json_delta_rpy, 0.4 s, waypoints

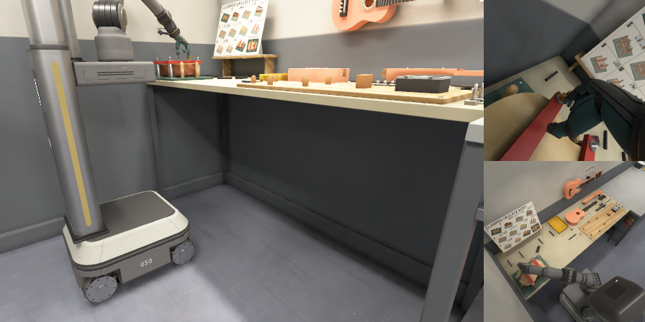R 520 323 923, 1 0 -100, 100 9 1, 28, tips 13 13 105, 11 70 105, 5 37 63. Base. Camera -286 -1228 877, 58 74 -32, 78 -62 -1

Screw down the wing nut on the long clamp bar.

{"arm": {"position": {"x": 24.9, "y": 21.3, "z": -0.5}, "rotation": {"roll": 0.0, "pitch": 0.1, "yaw": 0.3}, "grip": 0.30, "thumb": {"thumb_x": 0.1, "thumb_y": -0.4, "thumb_z": 0.0}, "index": {"index_x": 1.9, "index_y": -7.3, "index_z": 0.0}, "middle": {"middle_x": 0.0, "middle_y": 0.0, "middle_z": 0.1}}, "base": {"forward": -0.2, "left": 0.0, "turn_left": 0.0}}
